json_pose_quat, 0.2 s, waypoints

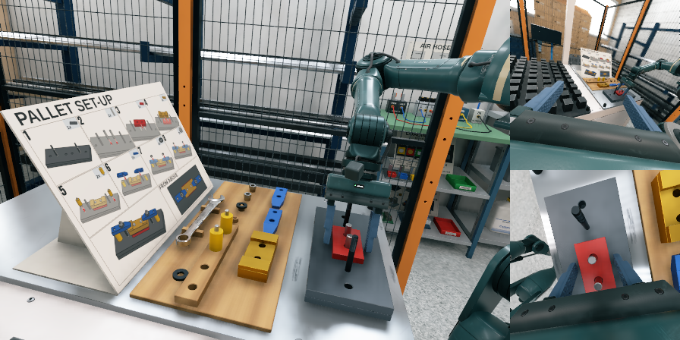R 331 -287 43, 22 25 -94, 76 -65 0, 66. L 439 278 287, 31 -95 -7, -95 -31 3, 110. Base. Camera 751 78 376, -46 -81 -37, -88 46 8
{"right": {"position": [0.331, -0.287, 0.043], "rotation": [0.068, -0.896, -0.410, -0.154], "gripper": 0.066}, "left": {"position": [0.439, 0.278, 0.287], "rotation": [0.408, 0.598, -0.421, 0.547], "gripper": 0.110}, "base": [0.000, 0.000, 0.000]}

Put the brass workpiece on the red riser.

{"right": {"position": [0.331, -0.287, 0.046], "rotation": [0.068, -0.897, -0.409, -0.154]}}
